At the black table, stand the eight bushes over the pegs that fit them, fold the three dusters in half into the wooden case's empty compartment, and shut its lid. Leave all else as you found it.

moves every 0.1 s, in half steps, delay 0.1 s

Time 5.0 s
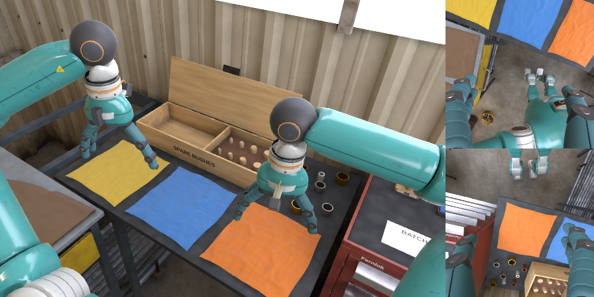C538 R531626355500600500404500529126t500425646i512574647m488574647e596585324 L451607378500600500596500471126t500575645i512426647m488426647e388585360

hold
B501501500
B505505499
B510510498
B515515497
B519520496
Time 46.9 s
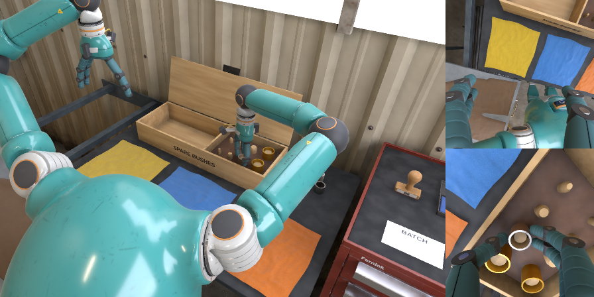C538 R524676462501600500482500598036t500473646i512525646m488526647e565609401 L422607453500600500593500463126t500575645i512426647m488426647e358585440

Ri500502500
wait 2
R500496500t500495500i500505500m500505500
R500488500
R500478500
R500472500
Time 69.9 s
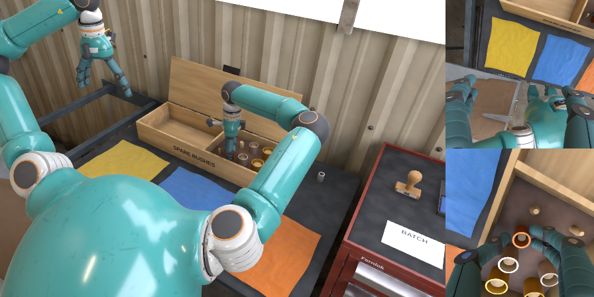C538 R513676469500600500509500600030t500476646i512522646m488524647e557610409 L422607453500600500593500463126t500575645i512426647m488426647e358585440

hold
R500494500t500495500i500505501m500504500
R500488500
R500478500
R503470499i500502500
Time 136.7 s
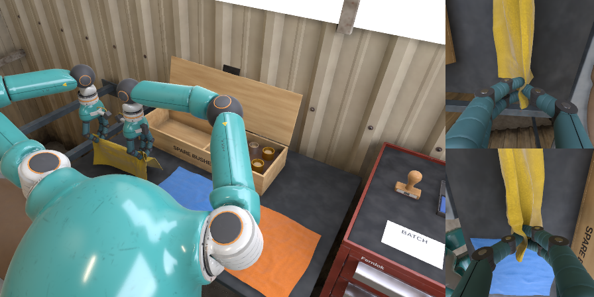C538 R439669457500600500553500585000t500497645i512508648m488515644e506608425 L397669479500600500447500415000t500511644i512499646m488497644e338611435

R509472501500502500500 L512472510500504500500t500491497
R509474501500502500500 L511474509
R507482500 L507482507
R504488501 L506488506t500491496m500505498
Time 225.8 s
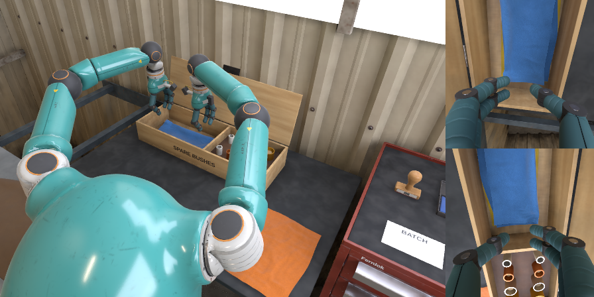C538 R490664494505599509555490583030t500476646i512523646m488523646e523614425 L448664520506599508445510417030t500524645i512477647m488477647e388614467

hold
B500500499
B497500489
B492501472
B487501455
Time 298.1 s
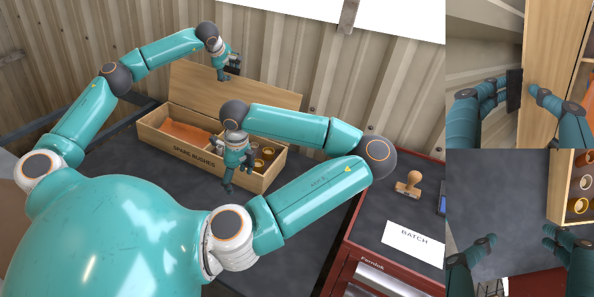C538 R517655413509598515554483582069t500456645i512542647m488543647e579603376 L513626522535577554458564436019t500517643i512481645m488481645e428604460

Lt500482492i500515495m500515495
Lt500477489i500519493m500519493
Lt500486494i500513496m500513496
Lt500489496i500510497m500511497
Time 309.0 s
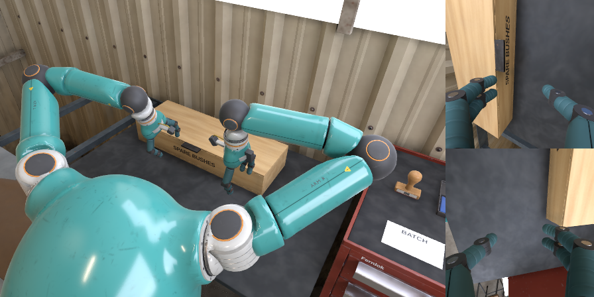C538 R517655413509598515554483582069t500456645i512542647m488543647e579603376 L457659459521592532450539423070t500544645i512457647m488457647e372606460

L477480495483500511500
L486486496488500507500
hold
L498498499
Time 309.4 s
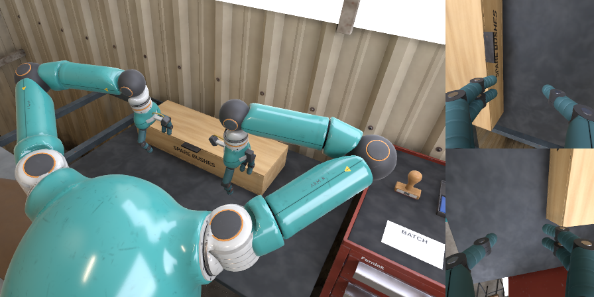C538 R517655413509598515554483582069t500456645i512542647m488543647e579603376 L452655458515596522447526419070t500544645i512457647m488457647e371605459

hold
hold
hold
hold
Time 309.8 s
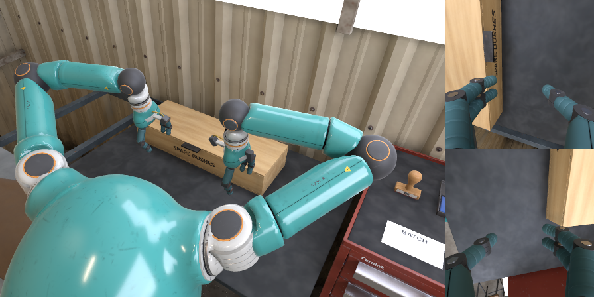C538 R517655413509598515554483582069t500456645i512542647m488543647e579603376 L452655457515597522447526419070t500544645i512457647m488457647e371605459

hold
hold
hold
hold
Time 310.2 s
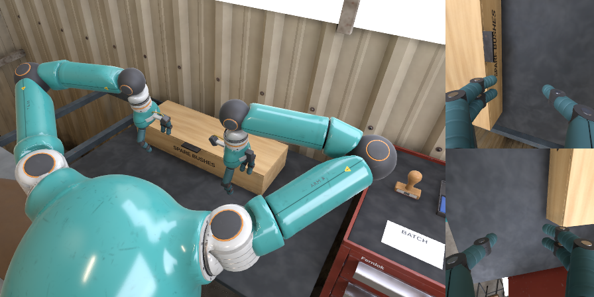C538 R517655413509598515554483582069t500456645i512542647m488543647e579603376 L452655458515596522447526419070t500544645i512457647m488457647e371605459

done
